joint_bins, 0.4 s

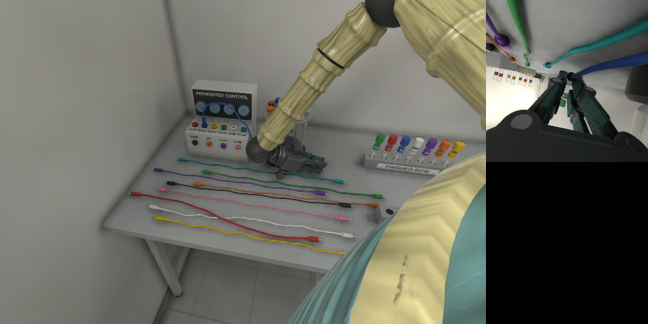R joints 109 9 26 101 -82 -96 -5, 659 -283 47, -14 -91 -39, 99 -16 2, 12. Torso joints 662. Base. Camera 134 133 602, 73 -20 -66, -27 -96 -1

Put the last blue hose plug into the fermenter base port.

153 139 147 166 152 139 176 15 127 128 128 128
